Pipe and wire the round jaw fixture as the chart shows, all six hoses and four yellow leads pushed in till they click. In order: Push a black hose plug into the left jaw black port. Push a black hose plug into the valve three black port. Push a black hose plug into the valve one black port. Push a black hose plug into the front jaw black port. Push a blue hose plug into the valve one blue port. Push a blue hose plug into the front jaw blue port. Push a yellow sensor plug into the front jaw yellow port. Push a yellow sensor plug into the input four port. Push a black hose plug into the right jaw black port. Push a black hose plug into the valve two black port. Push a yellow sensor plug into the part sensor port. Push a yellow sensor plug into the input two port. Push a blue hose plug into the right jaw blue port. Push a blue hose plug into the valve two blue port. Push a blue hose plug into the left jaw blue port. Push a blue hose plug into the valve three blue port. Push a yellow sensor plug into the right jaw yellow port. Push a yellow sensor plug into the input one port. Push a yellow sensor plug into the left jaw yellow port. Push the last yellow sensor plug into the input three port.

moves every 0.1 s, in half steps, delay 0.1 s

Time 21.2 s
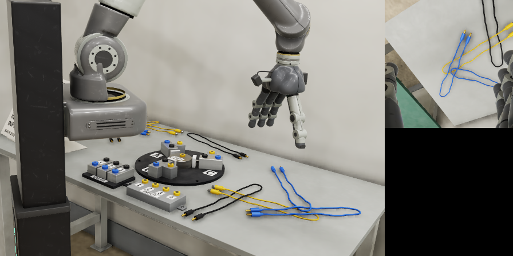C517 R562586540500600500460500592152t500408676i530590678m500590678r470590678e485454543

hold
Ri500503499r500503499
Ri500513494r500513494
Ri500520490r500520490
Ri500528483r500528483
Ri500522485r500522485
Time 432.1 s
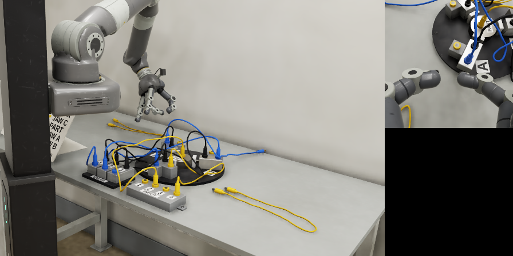C517 R482620693545578456431500428022t500476658i530621660m500522660r470625657e466499652

R572494530539530528500
R582496528537536521500
R590498524534542513500e565506445
R597500520530546508500
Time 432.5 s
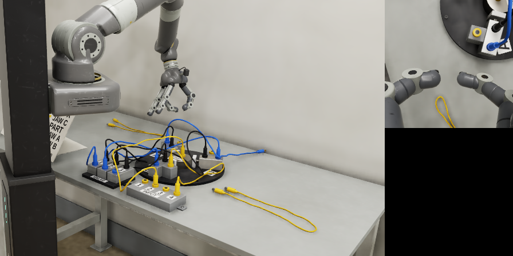C517 R499619700522593471414505449022t500476658i530621660m500522660r470625657e481497639

R599504514529548503500
R598508505526550501500
R595510494523552501500e545522460
R592512484523552501500e553528451
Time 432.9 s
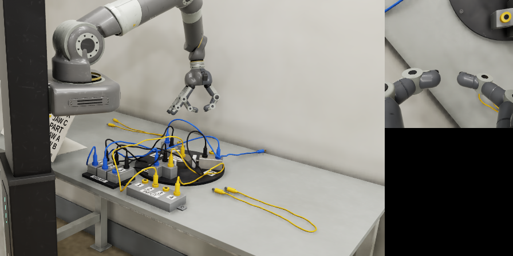C517 R520620702512598483401510487022t500476658i530621660m500522660r470625657e491501631

R589516476523552501500e554526441
R585516468523550501500e552524436
R581516461521550503500e542514436
R577520456523550504500e541516430
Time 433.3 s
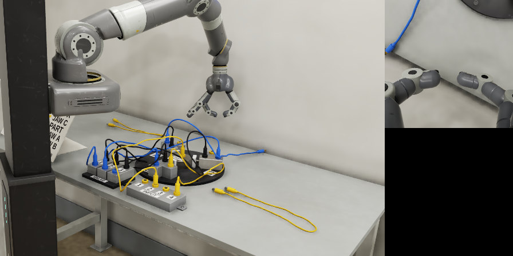C517 R539623695506600496404507527022t500476658i530621660m500522660r470625657e501506619

R576522452524550502500e539516423
R573526449524550500500e533512428
R569536451524548497500
R563546454522544495500
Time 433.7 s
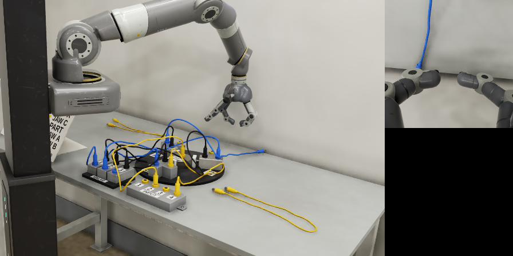C517 R555629685507599511422499562022t500476658i530621660m500522660r470625657e508509604

R547554467515532497500
R527554481508520497500
R511534493
R501512498501502498500
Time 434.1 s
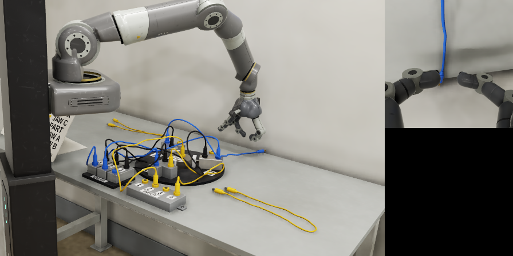C517 R563640680512598517434495575022t500476658i530621660m500522660r470625657e511514601

hold
hold
R504524501
R510546503
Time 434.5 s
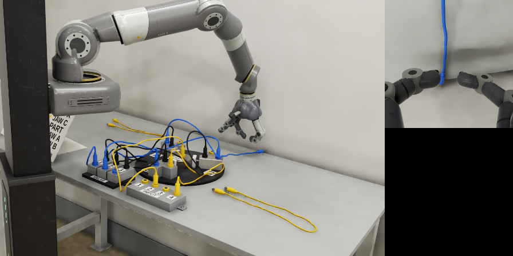C517 R563641680512598518434495575022t500476658i530621660m500522660r470625657e511516601

R512558505500502500500
R507556504
R502546501
R500530500
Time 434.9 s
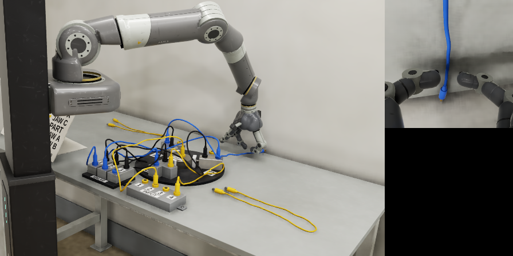C517 R565654681512598517434494575022t500476658i530621660m500522660r470625657e512525604

R502512501
R500504500
hold
Rt500504500i500503497m500496500
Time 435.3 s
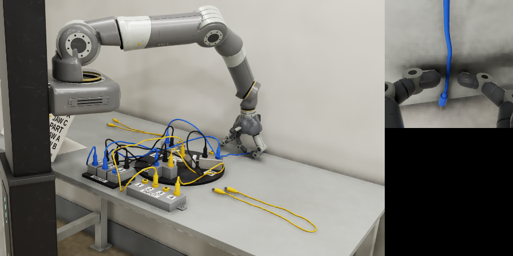C517 R565655681512598517434495575022t500476658i530621660m500522660r470625657e513527605

Rt500505500m500495500
Rm500495500
Rt500504500m500495500
Rt500503500m500495500
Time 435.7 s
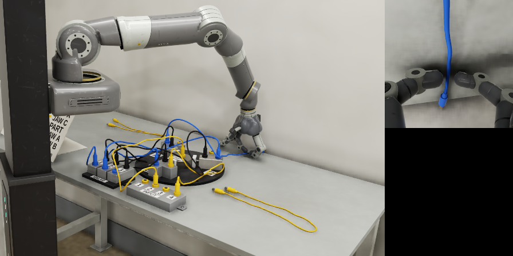C517 R565655681512598517434495575012t500481658i530620661m500516660r470625657e513527605

Rt500503500m500495500
Rt500504500m500495500
Rt500504500m500495500
Rt500504500m500495500
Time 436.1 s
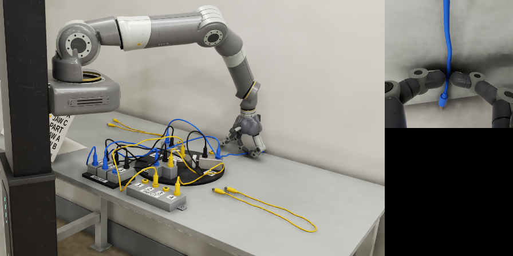C517 R565655681512598518434495575003t500484658i530620661m500511660r470625657e513527605

Rt500505500m500495500
Rt500505499m500494499
Rt500506499m500494499
Rt500504497m500493496
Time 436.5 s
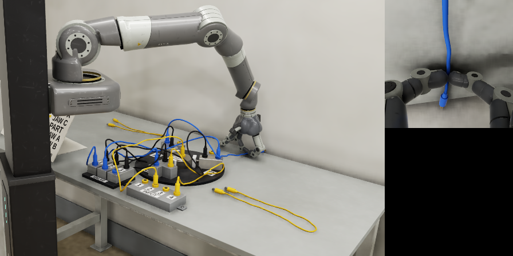C517 R565655681512598518434495575000t500487660i530620661m500508662r470625657e513527605

Rt500511493i500501499m500483489r500496503
Rt500517488i500497502m500474481r500493506
Rt500519487i500494505m500472479r500492506
Ri500493505r500492506
